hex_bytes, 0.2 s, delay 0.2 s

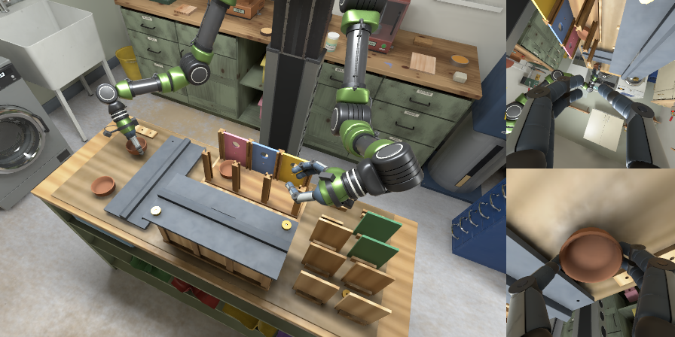R -455 883 809, 7 100 5, -58 0 81, 72, tips 0 -44 145, 12 45 147, -12 45 147. L 127 558 411, -57 58 58, -55 25 -80, 21, tips 0 20 146, 12 -18 146, -12 -19 146. Base. Camera 936, 3 78 62, 100 -4 0

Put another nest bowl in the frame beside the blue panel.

68E6857108017EF8008B6800800800800800800800800800800800800800800800D4B800800800800800800800800800800800800
